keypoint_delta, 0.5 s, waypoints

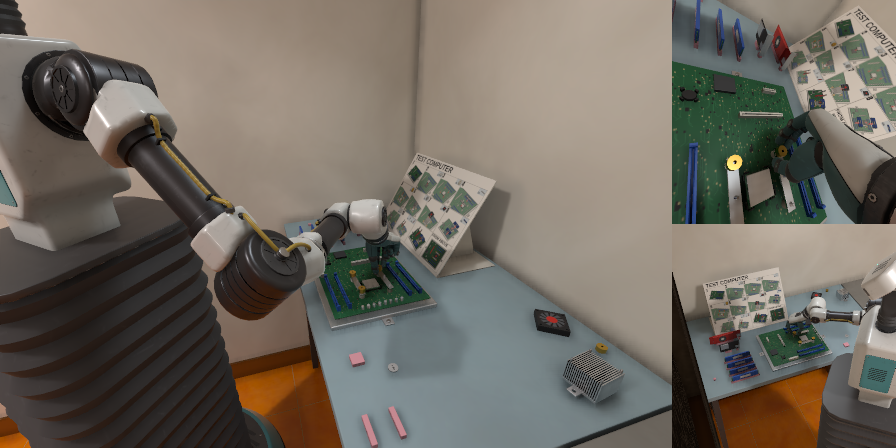R 90 454 724, 2 100 2, 41 -3 91, 20, tips 15 30 124, 24 64 126, 6 65 126, -10 40 65, -22 39 58. Base. Camera 510, -2 41 91, 100 6 0

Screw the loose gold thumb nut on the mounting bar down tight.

R506500498524500497462499509t500500500i500499500m500500500r500500501l501500501 B500500500
